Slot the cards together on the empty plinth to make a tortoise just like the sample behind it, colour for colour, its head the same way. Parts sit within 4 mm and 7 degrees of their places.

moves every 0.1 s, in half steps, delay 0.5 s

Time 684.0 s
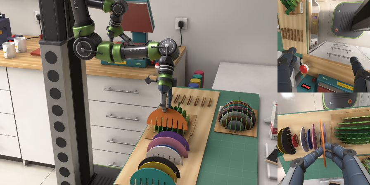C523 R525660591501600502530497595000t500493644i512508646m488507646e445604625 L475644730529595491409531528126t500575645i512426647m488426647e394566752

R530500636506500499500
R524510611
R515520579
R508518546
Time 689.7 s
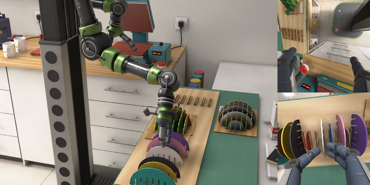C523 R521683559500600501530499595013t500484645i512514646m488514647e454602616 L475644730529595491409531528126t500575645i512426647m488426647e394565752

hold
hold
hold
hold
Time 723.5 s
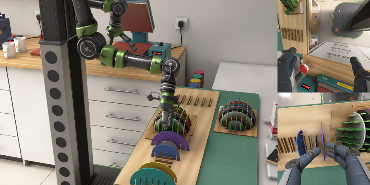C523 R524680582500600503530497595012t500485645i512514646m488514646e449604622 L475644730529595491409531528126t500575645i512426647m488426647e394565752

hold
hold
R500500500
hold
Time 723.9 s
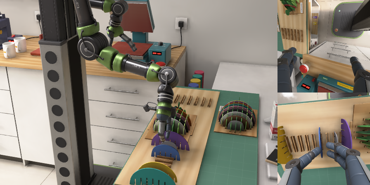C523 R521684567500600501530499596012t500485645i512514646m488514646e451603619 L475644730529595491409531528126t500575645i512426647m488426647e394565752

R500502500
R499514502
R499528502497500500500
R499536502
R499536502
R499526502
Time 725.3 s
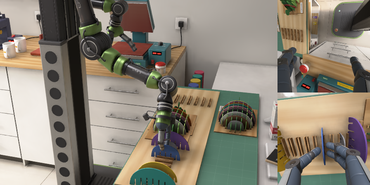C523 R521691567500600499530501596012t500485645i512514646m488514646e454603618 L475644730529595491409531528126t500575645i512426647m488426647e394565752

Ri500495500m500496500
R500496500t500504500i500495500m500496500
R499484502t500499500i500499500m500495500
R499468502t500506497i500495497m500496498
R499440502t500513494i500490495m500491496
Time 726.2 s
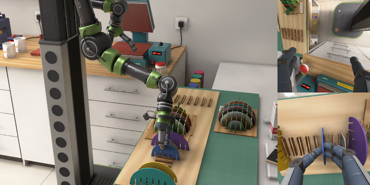C523 R521690566500600499530501596000t500489645i512507647m488507647e453603618 L475644730529595491409531528126t500575645i512426647m488426647e394565752

R524442614504500501500
R528468632
R529484640506500499500
R530492643
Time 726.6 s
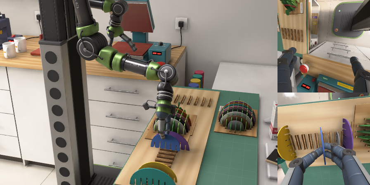C523 R521676569500600499530501596000t500492644i512507646m488507646e449604621 L475644730529595491409531528126t500575645i512426647m488426647e394566752

R530494646506500499500
R530494646506500499500
R531496644506500499500
R531496644506500499500
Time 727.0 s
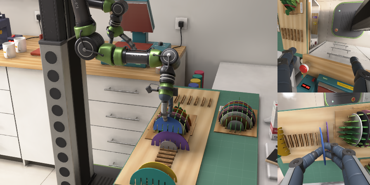C523 R525668588500600501530499596000t500492644i512507646m488507646e447604624 L475644730529595491409531528126t500575645i512426647m488426647e394566752

R531496644506500499500
R531496644506500499500
R530496646507500498500
R530500643
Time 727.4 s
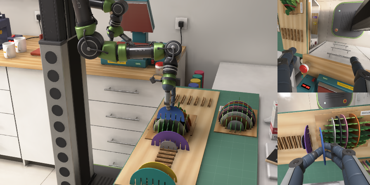C523 R530667610501600503529497596000t500492644i512507646m488507646e449604626 L475644730529595491409531528126t500575645i512426647m488426647e394565752

R528506635
R521522601
R513536565504500501500
R504534531t500515493i500486493m500486493
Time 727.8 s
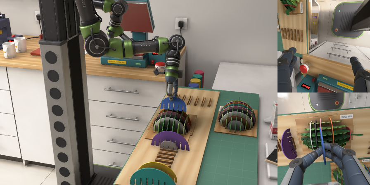C523 R535667633502600505529495595000t500492644i512507646m488507646e455603630 L475644730529595491409531528126t500575645i512426647m488426647e394565752

hold
hold
hold
hold
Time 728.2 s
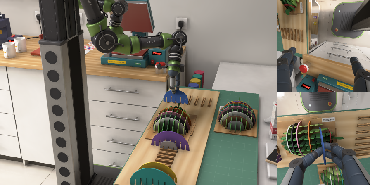C523 R539669650502600506529494595000t500492644i512507646m488507646e462601636 L475644730529595491409531528126t500575645i512426647m488426647e394565752

hold
R501502498505504496500
R504506495509506494500
R504522495
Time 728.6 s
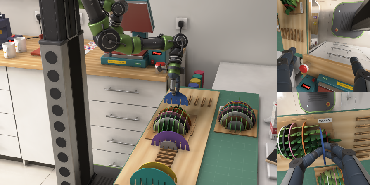C523 R539672652502600507529492595000t500492644i512506646m488507646e463600636 L475644730529595491409531528126t500575645i512426647m488426647e394565752

R501536496
R498548499503502500500
R500552500
R500550500
R498544499
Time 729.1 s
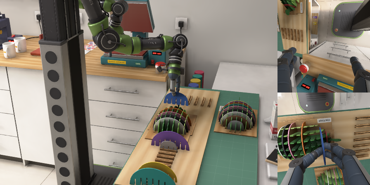C523 R540672652504599510531489594000t500492644i512506646m488507646e462601636 L475644730529595491409531528126t500575645i512426647m488426647e394565752

R498538499
R498534499
hold
hold
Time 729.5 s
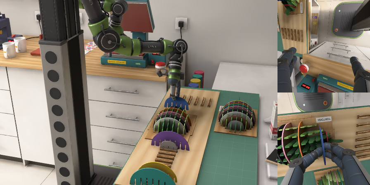C523 R540680652504599512532487594000t500492644i512506646m488507646e464600636 L475644730529595491409531528126t500575645i512426647m488426647e394565752

R498504499
hold
hold
Rt500511495i500489495m500489495
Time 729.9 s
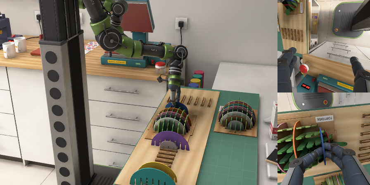C523 R540686652504599512532487594000t500492644i512506646m488507646e466599637 L475644730529595491409531528126t500575645i512426647m488426647e394565752

R498500499t500504499i500496499m500496499
R498498499t500499500i500501500m500501500
R498494499t500498500i500502500m500502500
R500486500t500497499i500503499m500503499
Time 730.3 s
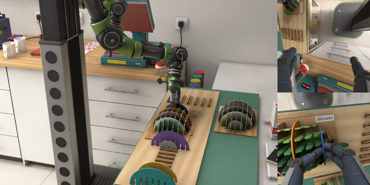C523 R540687652504599512532487594000t500492644i512506646m488507646e466599637 L475644730529595491409531528126t500575645i512426647m488426647e394565752

R498472499t500496500i500504500m500504500
R496448489t500497500i500503500m500503500
R492428474i500504500m500503500
R485432441497500500500t500498500i500503500m500503500
R474452405t500498501i500503500
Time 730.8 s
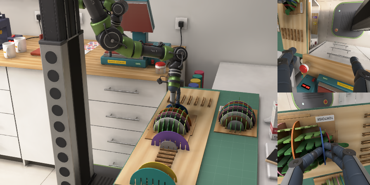C523 R540686652504599512532487594002t500490645i512508647m488509646e466599636 L475644730529595491409531528126t500575645i512426647m488426647e394566752

R467478377496500502500
R464496362496500502500
R464506359496498502500
R462510358494498501500
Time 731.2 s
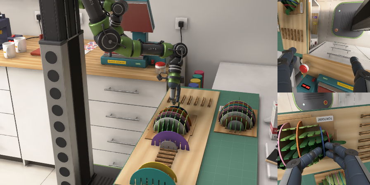C523 R539678650504599512532487594008t500487644i512512646m488512646e462601634 L475644730529595491409531528126t500575645i512426647m488426647e394565752

R464510359494498501500
R462512358494500501500
R462512358494500501500
R462512358494500501500
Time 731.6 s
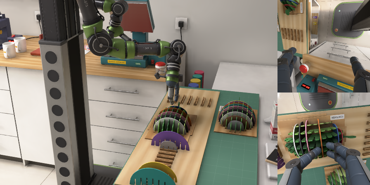C523 R535675631504599510532489594012t500485645i512514646m488514646e454603629 L475644730529595491409531528126t500575645i512426647m488426647e394565752

R462512358493500502500
R462512358493498502500
R462512358
R464510359494498501500
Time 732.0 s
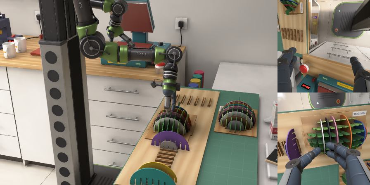C523 R529676609503600509531491594013t500485645i512514646m488514646e448604625 L475644730529595491409531528126t500575645i512426647m488426647e394565752

R464510359493500500500
R465510358493500500500
R465512358492500501500
R465510358
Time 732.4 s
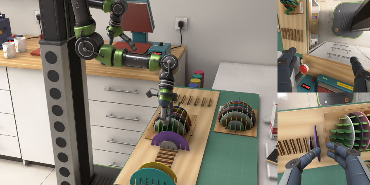C523 R523678587502600506531493595013t500485645i512514646m488514646e447604623 L475644730529595491409531528126t500575645i512426647m488426647e394565752

R464510359
R466510363494498501500
R471508383
R477506407494498501500
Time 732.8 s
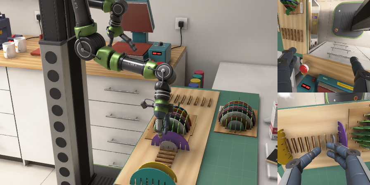C523 R518680565502600504531496595013t500485645i512514646m488514646e449604619 L475644730529595491409531528126t500575645i512426647m488426647e394565752

R485502444
R492500471
hold
hold
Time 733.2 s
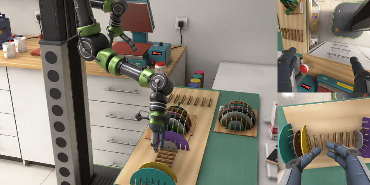C523 R512682543501600502530498595013t500485645i512514646m488514646e454602611 L475644730529595491409531528126t500575645i512426647m488426647e394565752

hold
hold
hold
hold
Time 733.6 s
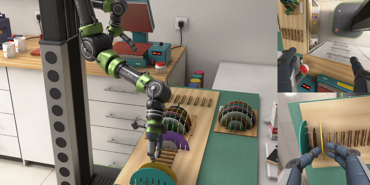C523 R510683534501600500530499596013t500485645i512514646m488514646e455601607 L475644730529595491409531528126t500575645i512426647m488426647e394565752

hold
R500498503
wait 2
R500512503
R500526503500500503500
R500536503
R502534501
R499524502
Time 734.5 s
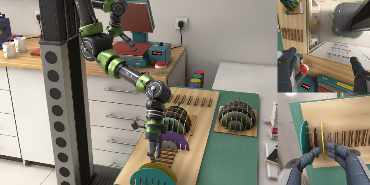C523 R510683533501600500530500596013t500485645i512514646m488514646e455601607 L475644730529595491409531528126t500575645i512426647m488426647e394565752

hold
hold
hold
hold
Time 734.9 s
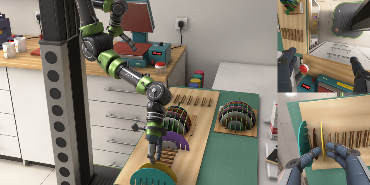C523 R510686534500600500530500596013t500485645i512514646m488514646e457600606 L475644730529595491409531528126t500575645i512426647m488426647e394565752

Rt500505500i500496500m500496500
R498500499
Rt500505500i500496500
Rt500505500i500495500m500496500
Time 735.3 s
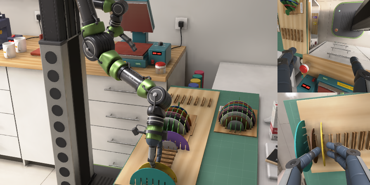C523 R510689534500600500530500596013t500485645i512514646m488514646e458600605 L475644730529595491409531528126t500575645i512426647m488426647e394565752

R500498500t500505500m500496500
R500496500t500505500i500495500
R500484500t500501500i500499500m500501500
R500468503t500507496i500494497m500495498
R501440508t500514492i500489494m500489495
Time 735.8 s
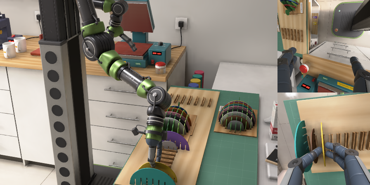C523 R510689534500600500530500596004t500490645i512511646m488510646e458600605 L475644730529595491409531528126t500575645i512426647m488426647e394565752

R504416518t500519489i500485492m500485493
R511408548501500498500t500517490i500486493
R518416582t500516491m500485493
R526438615503500500500
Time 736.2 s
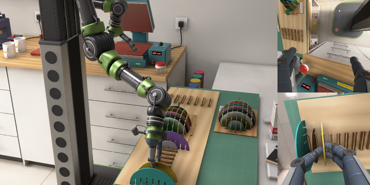C523 R510688533500600500530500595001t500492646i512509647m488510647e457600606 L475644730529595491409531528126t500575645i512426647m488426647e394565752

R531460631504500501500
R534474641
R536482645
R536486645504500498500
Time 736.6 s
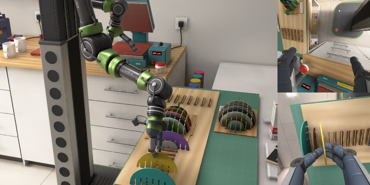C523 R511676537500600500530500595000t500494644i512508646m488509646e453602611 L475644730529595491409531528126t500575645i512426647m488426647e394566752

R534486647
R534486647506500499500
R534486647506500499500
R536486645
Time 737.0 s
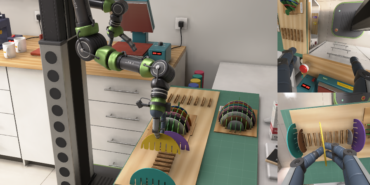C523 R516669557500600501530499595000t500494644i512508646m488509646e448604619 L475644730529595491409531528126t500575645i512426647m488426647e394566752

R536486645
R536488645506500499500
R536488648
R536488648506502499500
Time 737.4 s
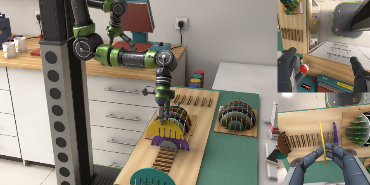C523 R521667579501600502530497595000t500494644i512508646m488509646e445604623 L475644730529595491409531528126t500575645i512426647m488426647e394566752

R536486648
R536486645504500498500
R536486645506500499500
R536490645
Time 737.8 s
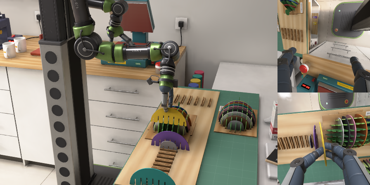C523 R527665602501600504530496595000t500494644i512508646m488509646e446604626 L475644730529595491409531528126t500575645i512426647m488426647e394565752

R534496637
R525516607503500500500
R515534569
R506534535t500515493m500484493
